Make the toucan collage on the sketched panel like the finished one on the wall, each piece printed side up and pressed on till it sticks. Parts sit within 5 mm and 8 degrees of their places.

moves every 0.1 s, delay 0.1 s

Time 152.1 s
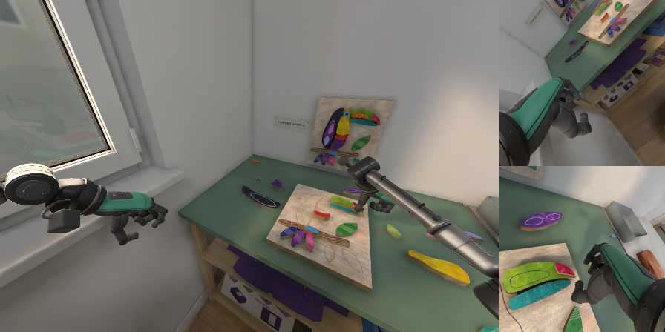C529 R610610362500600500599500513024t517521606i516574608m506543574r490540566l478539559e597568274 L437584323500600500432500426017t517475606i517431608m506457574r490460566l479461560e372539237

R536510470500519500500
R529507475499512500500
R521505481499505500500
R512502490
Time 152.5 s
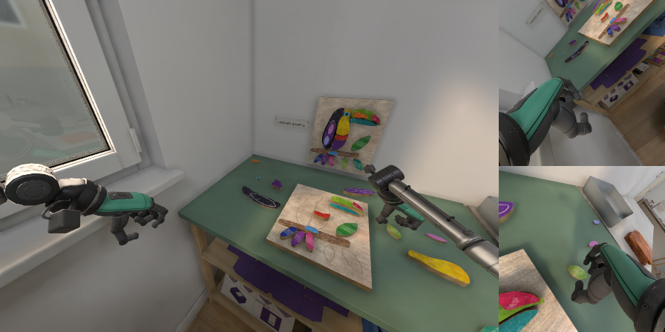C529 R623614350500600500600500491023t517521606i516573608m506543574r490540566l478539559e603570267 L437584323500600500432500426017t517475606i517431608m506457574r490460566l479461560e372539236

R504501496
R500500500500500500500
hold
R500501501
R501508502
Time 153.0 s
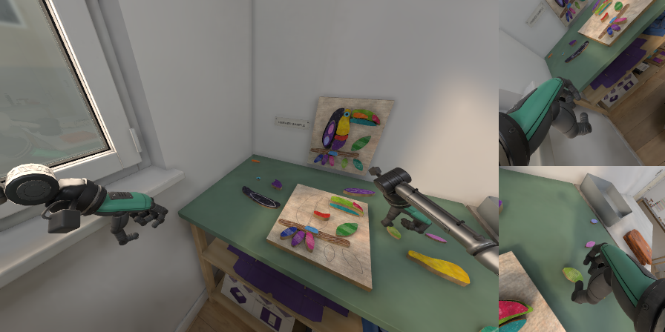C529 R625614348500600500600500490023t517521606i516573608m506543574r490540566l478539559e605570265 L437584323500600500432500426017t517475606i517431608m506457574r490460566l479461560e372539236

R501516503
R500519503
R500517501
R500512500
